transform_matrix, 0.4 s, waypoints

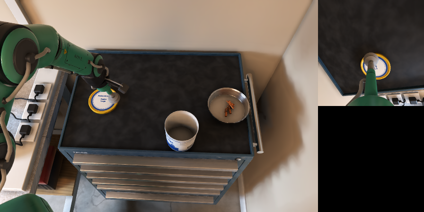R 352 -440 52, 12 -20 -97, -43 87 -23, 40. Camera -169 -228 880, 40 -32 -86, -67 -74 -3
matrix: -0.894 -0.431 0.122 0.352 -0.447 0.873 -0.196 -0.440 -0.022 -0.230 -0.973 0.052; gripper: 0.040

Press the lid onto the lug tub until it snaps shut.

matrix: -0.939 -0.345 -0.006 0.398 -0.345 0.939 0.004 -0.419 0.005 0.006 -1.000 0.047
